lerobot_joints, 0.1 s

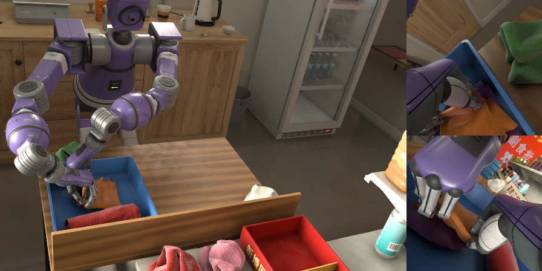R joints 109 34 -76 36 128 -81 -96, 639 -222 43, 9 21 -97, 1 98 21, 0, tips 14 35 125, 19 50 125, 5 49 125, -13 47 121. L joints 114 -13 -85 49 88 -65 -33, 540 -209 41, 11 21 -97, 1 98 21, 0, tips 14 -40 126, 21 -54 127, 4 -54 127, -14 -50 123. Torso joints 340. Base. Camera 1634 -404 927, -75 41 -52, 39 91 16
{"right_j1.pos": 108.8, "right_j2.pos": 34.1, "right_j3.pos": -76.3, "right_j4.pos": 36.3, "right_j5.pos": 128.3, "right_j6.pos": -81.0, "right_j7.pos": -96.0, "right_grip.pos": 0, "right_thumb_x.pos": 14.0, "right_thumb_y.pos": 34.9, "right_thumb_z.pos": 124.7, "right_index_x.pos": 19.1, "right_index_y.pos": 50.0, "right_index_z.pos": 125.4, "right_middle_x.pos": 4.7, "right_middle_y.pos": 49.0, "right_middle_z.pos": 125.0, "right_ring_x.pos": -12.5, "right_ring_y.pos": 47.0, "right_ring_z.pos": 121.3, "left_j1.pos": 113.7, "left_j2.pos": -13.2, "left_j3.pos": -85.2, "left_j4.pos": 49.0, "left_j5.pos": 87.5, "left_j6.pos": -65.3, "left_j7.pos": -33.2, "left_grip.pos": 0, "left_thumb_x.pos": 13.7, "left_thumb_y.pos": -40.3, "left_thumb_z.pos": 126.0, "left_index_x.pos": 20.6, "left_index_y.pos": -53.7, "left_index_z.pos": 126.6, "left_middle_x.pos": 4.1, "left_middle_y.pos": -53.5, "left_middle_z.pos": 126.6, "left_ring_x.pos": -13.6, "left_ring_y.pos": -49.9, "left_ring_z.pos": 123.3, "t1.pos": 340.3, "forward.pos": 0.0, "left.pos": 0.0, "turn_left.pos": 0.0}

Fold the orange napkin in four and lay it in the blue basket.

{"right_j1.pos": 109.0, "right_j2.pos": 34.1, "right_j3.pos": -76.6, "right_j4.pos": 36.2, "right_j5.pos": 127.7, "right_j6.pos": -81.1, "right_j7.pos": -95.9, "right_grip.pos": 0, "right_thumb_x.pos": 16.5, "right_thumb_y.pos": 54.5, "right_thumb_z.pos": 117.9, "right_index_x.pos": 19.9, "right_index_y.pos": 37.9, "right_index_z.pos": 120.9, "right_middle_x.pos": 4.7, "right_middle_y.pos": 44.5, "right_middle_z.pos": 123.0, "right_ring_x.pos": -12.5, "right_ring_y.pos": 47.0, "right_ring_z.pos": 121.3, "left_j1.pos": 113.7, "left_j2.pos": -13.4, "left_j3.pos": -85.3, "left_j4.pos": 49.4, "left_j5.pos": 87.3, "left_j6.pos": -65.0, "left_j7.pos": -32.6, "left_grip.pos": 0, "left_thumb_x.pos": 16.6, "left_thumb_y.pos": -66.1, "left_thumb_z.pos": 116.6, "left_index_x.pos": 19.8, "left_index_y.pos": -38.0, "left_index_z.pos": 120.4, "left_middle_x.pos": 4.3, "left_middle_y.pos": -45.6, "left_middle_z.pos": 122.8, "left_ring_x.pos": -12.7, "left_ring_y.pos": -47.3, "left_ring_z.pos": 121.7, "t1.pos": 340.3, "forward.pos": 0.0, "left.pos": 0.1, "turn_left.pos": 0.0}
